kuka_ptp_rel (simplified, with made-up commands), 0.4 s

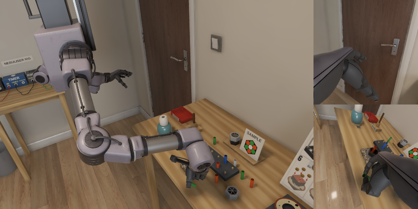R joints -9 62 90 87 -76 -53, 337 -527 45, -30 -6 -95, 58 78 -23, 0, tips 15 35 108, 22 55 109, 5 44 67, -12 41 60, -27 39 55. L joints -57 21 129 -75 -34 142, 288 328 159, 75 -15 -65, -48 -79 -38, 96, tips 15 12 123, 26 -105 124, 5 -106 125, -16 -106 122, -40 -102 103. Torso joints 563. Base. Camera 106 -1078 753, 22 84 -50, 95 -30 -10

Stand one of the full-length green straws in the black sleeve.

R: PTP_REL {A1 -1.74, A2 0.73, A3 4.00, A4 -7.05, A5 -0.23, A6 20.17}
L: PTP_REL {A1 -0.01, A2 0.14, A3 0.00, A4 0.05, A5 -0.09, A6 0.05}
